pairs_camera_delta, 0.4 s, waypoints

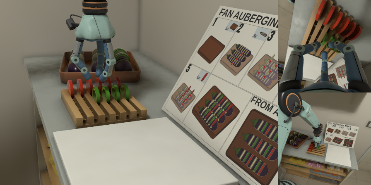R -107 -47 892, -2 94 33, 93 -10 35, 26, tips 0 -21 146, 18 11 147, -18 11 147. Base. Camera 346, 2 -94 -33

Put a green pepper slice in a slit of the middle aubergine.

position x=+1 y=+15 z=+6 rotation rx=-0.1 ry=-0.1 rz=+0.0 grip=-1 index index_x=+0 index_y=-1 index_z=-1 middle middle_x=+0 middle_y=+0 middle_z=+0
